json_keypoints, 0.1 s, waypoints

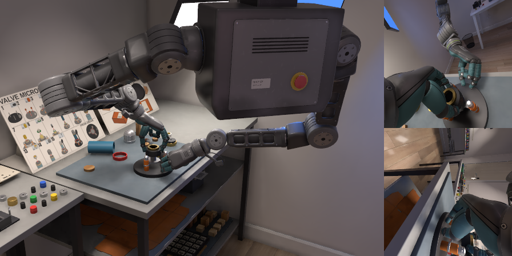R 357 167 37, 67 40 -62, -50 87 2, 5, tips 14 32 124, 15 61 125, 6 44 74, -10 40 66. L 417 200 99, 0 0 -100, 9 100 0, 48, tips 20 -14 125, 23 -78 125, 5 -77 125, -10 -40 59. Base. Camera -975 498 738, 89 -28 -37, -29 -96 3
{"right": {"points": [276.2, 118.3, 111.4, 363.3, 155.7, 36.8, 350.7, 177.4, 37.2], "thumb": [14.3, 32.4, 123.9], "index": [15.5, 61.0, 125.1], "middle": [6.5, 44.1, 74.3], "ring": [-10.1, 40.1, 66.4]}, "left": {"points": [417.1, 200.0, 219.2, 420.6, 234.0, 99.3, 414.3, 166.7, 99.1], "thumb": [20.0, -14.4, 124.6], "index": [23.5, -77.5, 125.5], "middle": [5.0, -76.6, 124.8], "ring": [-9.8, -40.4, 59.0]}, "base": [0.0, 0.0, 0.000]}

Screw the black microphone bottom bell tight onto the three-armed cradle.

{"right": {"points": [276.0, 117.3, 101.7, 362.2, 151.2, 24.1, 347.7, 176.4, 24.4], "thumb": [19.2, 30.3, 125.5], "index": [16.3, 65.7, 127.3], "middle": [6.4, 43.9, 73.5], "ring": [-10.1, 40.1, 66.5]}, "left": {"points": [415.7, 200.0, 216.4, 430.5, 220.6, 96.4, 399.5, 180.1, 96.4], "thumb": [13.8, -47.4, 115.6], "index": [22.2, -61.1, 122.5], "middle": [5.3, -61.5, 120.1], "ring": [-9.8, -41.4, 56.9]}, "base": [-0.3, -0.2, -0.001]}
